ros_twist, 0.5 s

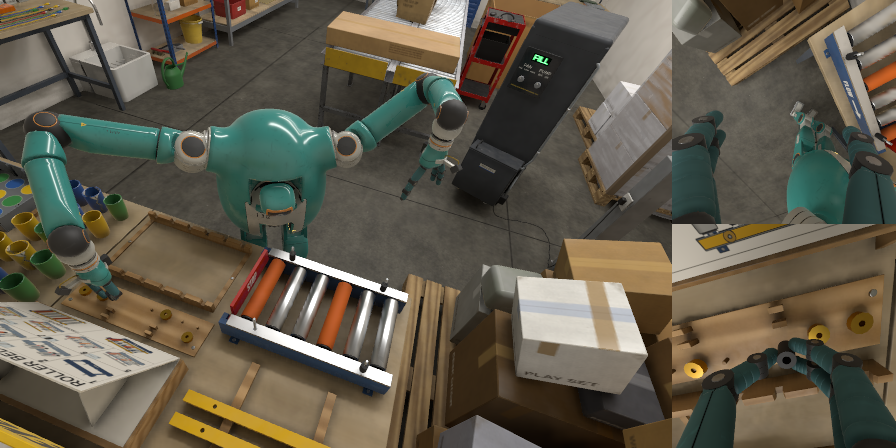R 339 -477 67, 0 1 -100, -64 -77 -1, 10, tips 0 -14 145, 12 13 146, -12 14 146. L 253 418 337, 0 0 -100, 45 -89 0, 126, tips 0 75 145, 12 -74 147, -12 -74 147. Base. Camera 891 -52 930, -64 23 -73, 20 97 12

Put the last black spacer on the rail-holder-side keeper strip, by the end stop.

right_twist: {linear: {x: 0.038, y: 0.095, z: 0.198}, angular: {x: -0.01, y: 0.00, z: 0.11}}
right_gripper: {position: 0.000}
right_thumb: {thumb_x: 0.000, thumb_y: 0.003, thumb_z: 0.000}
right_index: {index_x: 0.000, index_y: -0.004, index_z: -0.001}
right_middle: {middle_x: 0.000, middle_y: -0.004, middle_z: -0.001}
left_twist: {linear: {x: 0.000, y: 0.000, z: 0.000}, angular: {x: 0.00, y: 0.00, z: 0.00}}
left_gripper: {position: 0.126}
left_thumb: {thumb_x: 0.000, thumb_y: 0.000, thumb_z: 0.000}
left_index: {index_x: 0.000, index_y: 0.000, index_z: 0.000}
left_middle: {middle_x: 0.000, middle_y: 0.000, middle_z: 0.000}
cmd_vel: {linear: {x: 0.000, y: 0.000}, angular: {z: 0.000}}
